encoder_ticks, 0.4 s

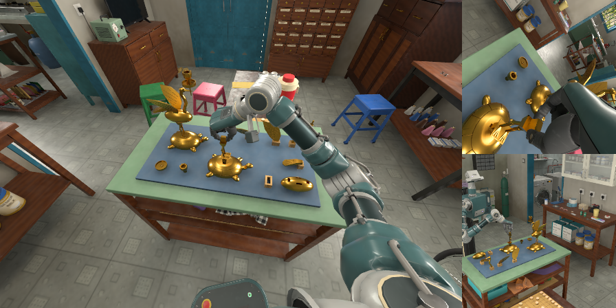R joints 52 36 -36 110 67 -84 -27, 543 -66 189, 28 -7 -96, 28 96 1, 5, tips 18 34 124, 17 63 125, 6 45 63, -10 43 56, -22 42 51. Torso joints 647. Base. Camera 131 -17 585, 64 -11 -76, -18 -98 0
2636,2453,1638,3304,2806,1090,1744,5,18,34,124,17,63,125,6,45,63,-10,43,56,-22,42,51,647,0,0,2048

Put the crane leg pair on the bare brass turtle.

2629,2456,1635,3304,2805,1096,1735,0,19,63,111,21,33,112,6,45,63,-11,43,56,-22,42,50,647,0,0,2048
